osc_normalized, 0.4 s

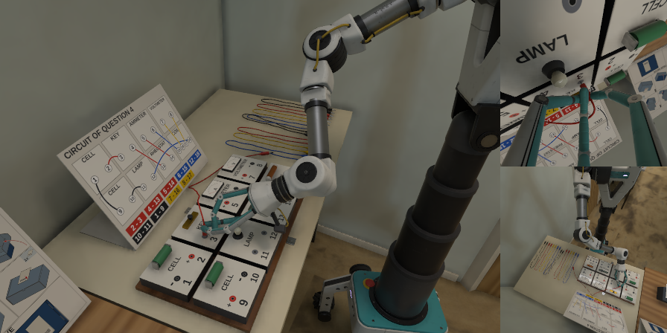R 618 166 76, 83 8 -55, 45 47 76, 14, tips 0 1 196, 12 14 197, 18 -10 178. Base. Camera 444 753 711, 9 -79 -60, -99 -12 0

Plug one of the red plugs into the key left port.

[0.001, -0.001, -0.004, 0.000, 0.000, 0.000, 1.00, 0.000, 0.000, 0.000, 0.000, 0.000, 0.000, 0.000, 0.000, 0.000, 0.000, 0.000, 0.000]
